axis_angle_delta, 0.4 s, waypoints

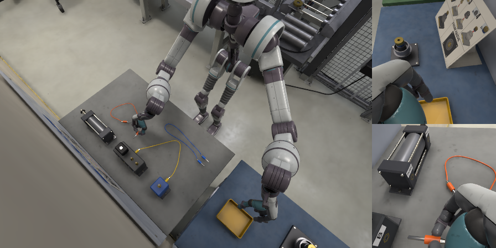R 772 -75 912, 51 34 -79, -1 -92 -40, 0, tips 25 41 133, 27 69 135, 9 56 79. L 746 648 1148, 45 -31 -84, 14 -90 41, 50, tips 21 -10 153, 21 -106 155, 9 -55 93. Base. Camera 997 446 2110, -35 -26 -90, -67 74 5

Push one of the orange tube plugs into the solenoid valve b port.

right position: 1.7 0.8 -2.1; rotation: 0.20 0.02 -0.98 4.7; gripper: 0.0; thumb: 0.2 1.0 -0.4; index: 0.1 -0.7 -0.3; middle: 0.0 0.0 0.0
left position: 0.0 0.1 0.0; rotation: -0.91 -0.39 -0.14 0.1; gripper: 5.0; thumb: 0.1 0.0 0.0; index: 0.0 0.0 0.0; middle: 0.0 0.0 0.0
